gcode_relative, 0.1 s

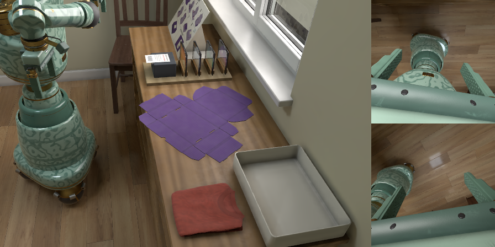R 315 -566 342, 0 0 -100, 0 -100 0, 110. L 347 21 318, 0 0 -100, 0 -100 0, 110. Base. Camera 740 -1426 931, 0 77 -64, 100 3 4

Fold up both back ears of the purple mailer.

M100 (base) 4.3 -8.5 0.4
